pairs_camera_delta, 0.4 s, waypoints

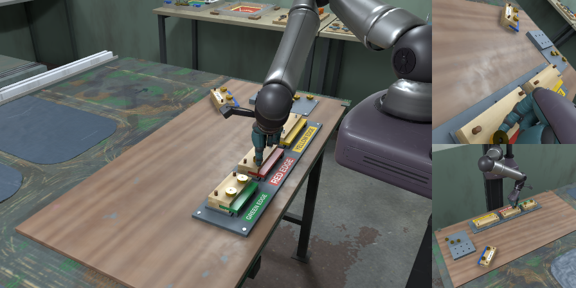R 111 35 1033, -2 87 49, 6 -49 87, 10, tips 14 29 124, 15 62 125, 7 45 63, -10 43 56, -22 42 51. Base. Camera 602, 1 -87 -50

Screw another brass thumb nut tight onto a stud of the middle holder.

position x=-1 y=+1 z=-1 rotation rx=-0.4 ry=+51.1 rz=+28.8 grip=-10 thumb thumb_x=+5 thumb_y=+20 thumb_z=-6 index index_x=+2 index_y=-14 index_z=-4 middle middle_x=+0 middle_y=+0 middle_z=+0 ring ring_x=+0 ring_y=+0 ring_z=+0 little little_x=+1 little_y=-1 little_z=+1 | base forward=+0 left=+0 turn_left=+0.0
